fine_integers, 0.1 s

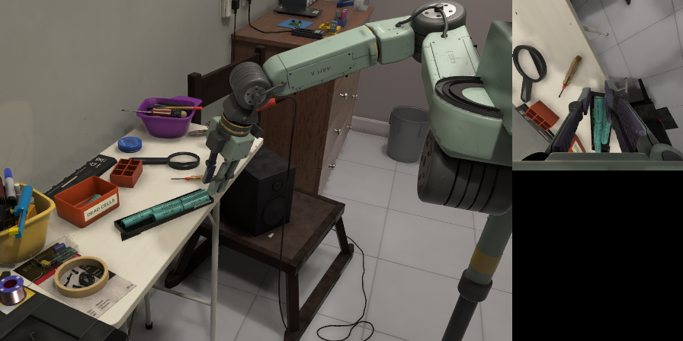R 647 -252 37, 30 -6 -95, -77 58 -28, 23. Camera 407 605 586, 15 -85 -50, -98 -20 6
64732,-25207,3682,-13129,25706,-2819,2303

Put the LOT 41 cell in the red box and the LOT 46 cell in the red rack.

65293,-24439,3688,-13123,25708,-2822,2303
